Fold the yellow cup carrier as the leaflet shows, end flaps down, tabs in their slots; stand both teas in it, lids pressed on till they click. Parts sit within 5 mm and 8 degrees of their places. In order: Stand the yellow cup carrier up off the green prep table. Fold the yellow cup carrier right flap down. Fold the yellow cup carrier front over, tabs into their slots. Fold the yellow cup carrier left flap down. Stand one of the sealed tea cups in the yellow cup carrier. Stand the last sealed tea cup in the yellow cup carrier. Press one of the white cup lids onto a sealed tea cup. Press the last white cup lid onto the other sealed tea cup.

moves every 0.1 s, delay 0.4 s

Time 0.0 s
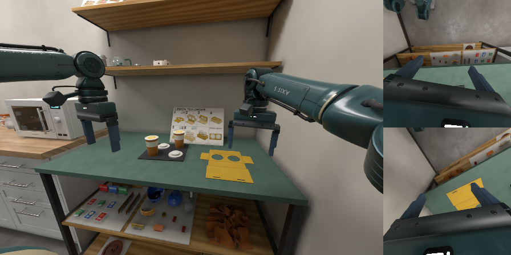C515 R548545344500600501411500545110e557515273 L436538336500600500411500546110e396497274 E526515

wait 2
L501499502502501500500
L502498504505502499500
L504496507509502498500
L506494510512503498500
L509490512515505497500
L511487514518506497500
L513484516521507496500e492506489
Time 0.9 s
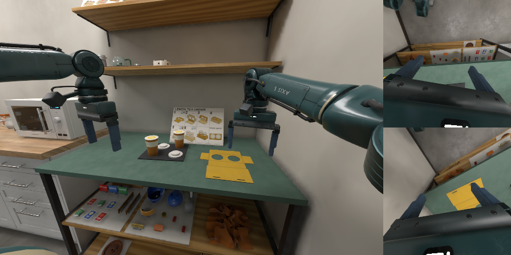C515 R548545344500600501411500545110e557515273 L436538338501600505412499547110e396497273 E526515

L515484517522508496500e493505489
L516490518520508497500e495504492
L516498520517509497500e498502496
L516504522514509498500e501499498
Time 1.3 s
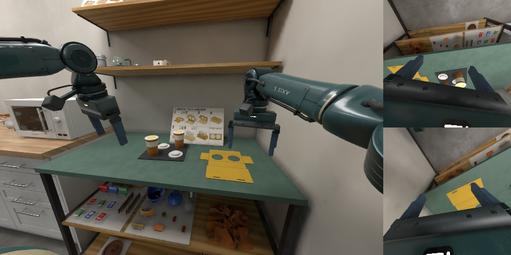C515 R548545344500600501411500545110e557515273 L441533343507596528415491552110e393500271 E526515

L517506522514509498500e503497498
L518508521514510498500e503496498
L519509519515511498500e502496498
L520508517515512498500e503496498
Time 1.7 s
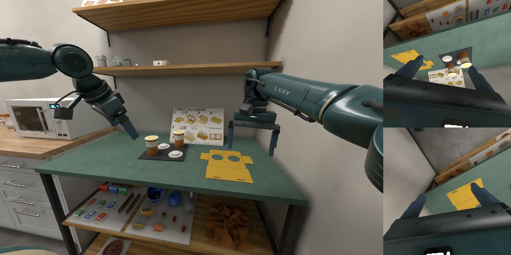C515 R548545344500600501411500545110e558515273 L448530351517584551422480559110e391501267 E526515

L520507514515513498500e503496498
L521506511516514498500e503496498
L523503508518515498500e503497499
L526494508523518499500e501499502
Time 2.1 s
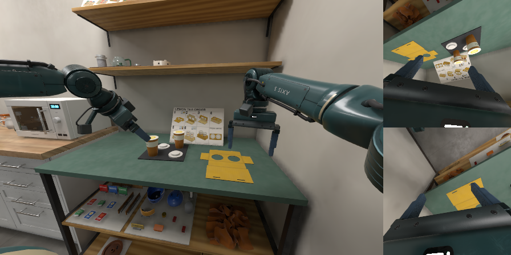C515 R548545344500600501411500545110e558515273 L456534360528571565430469565110e392500267 E526515

L531480509530522502500
L537470505536526506500
L541467496539529507500
L542468485540531506500e494513517
